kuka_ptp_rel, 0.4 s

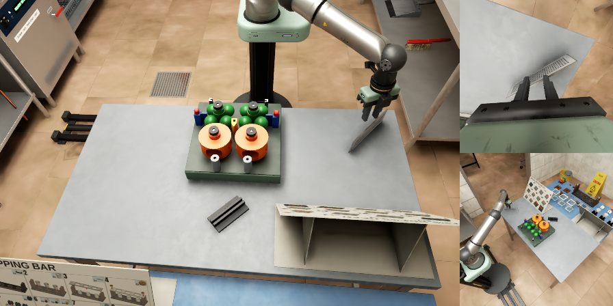R joints -13 69 53 53 -52 74 33, 633 383 92, 6 2 -100, -37 93 0, 28. Torso joints 557. Base. Camera 1369 43 912, -56 -11 -82, -10 99 -7

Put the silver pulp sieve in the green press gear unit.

PTP_REL {A1 -3.42, A2 1.06, A3 -4.92, A4 -6.07, A5 4.82, A6 1.69, A7 23.43}
